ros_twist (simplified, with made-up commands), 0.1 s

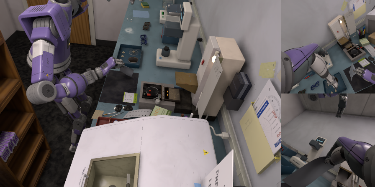R 381 -86 136, 78 50 -38, 32 20 93, 0, tips 14 39 125, 17 51 125, 6 44 68, -10 41 61. L 355 -16 477, 0 0 -100, -100 0 0, 96, tips 15 12 123, 21 -106 124, 4 -106 125, -13 -107 122. Camera 504 -1070 869, 0 72 -70, 99 8 8

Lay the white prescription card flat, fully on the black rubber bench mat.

right_twist: {linear: {x: -0.089, y: -0.087, z: -0.108}, angular: {x: -0.05, y: 0.06, z: 0.00}}
right_gripper: {position: 0.000}
right_thumb: {thumb_x: 0.000, thumb_y: 0.000, thumb_z: 0.000}
right_index: {index_x: 0.000, index_y: 0.000, index_z: 0.000}
right_middle: {middle_x: 0.000, middle_y: 0.000, middle_z: 0.000}
right_ring: {ring_x: 0.000, ring_y: 0.000, ring_z: 0.000}
left_twist: {linear: {x: 0.000, y: 0.000, z: 0.000}, angular: {x: 0.00, y: 0.00, z: 0.00}}
left_gripper: {position: 0.096}
left_thumb: {thumb_x: 0.000, thumb_y: 0.000, thumb_z: 0.000}
left_index: {index_x: 0.000, index_y: 0.000, index_z: 0.000}
left_middle: {middle_x: 0.000, middle_y: 0.000, middle_z: 0.000}
left_ring: {ring_x: 0.000, ring_y: 0.000, ring_z: 0.000}
